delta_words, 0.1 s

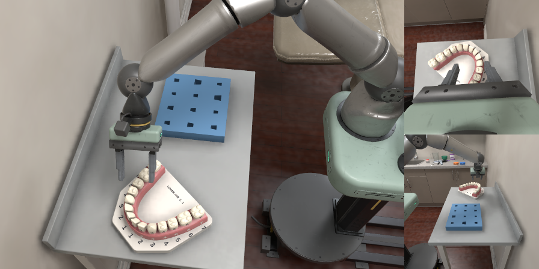R -154 754 409, -5 81 -58, -100 0 8, 60. Base. Camera 904, 0 82 57, 100 0 0

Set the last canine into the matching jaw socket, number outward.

R right 16 up 22 away 6 tipaway 0 B500500500
